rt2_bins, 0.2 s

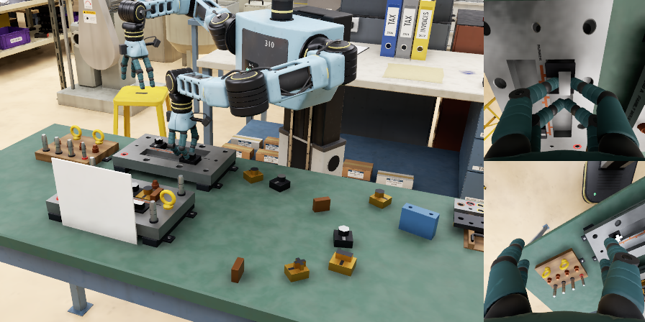R 303 -421 217, 0 0 -100, 0 100 0, 112, tips 19 -66 131, 19 66 131, -19 66 131, -19 -66 131. L 335 -99 78, 0 0 -100, 88 48 0, 10, tips 18 13 131, 19 -13 130, -19 -5 129, -19 5 129. Base. Camera 1051 1060 717, -56 -70 -44, -78 62 1

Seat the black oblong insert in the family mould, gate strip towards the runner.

0 128 128 128 128 128 128 0 128 128 128 128 128 128 128 128 128 128 128 128 128 128 125 128 129 128 254 128 128 128 128 128 128 128 128 128 128 128 128 128 128 128
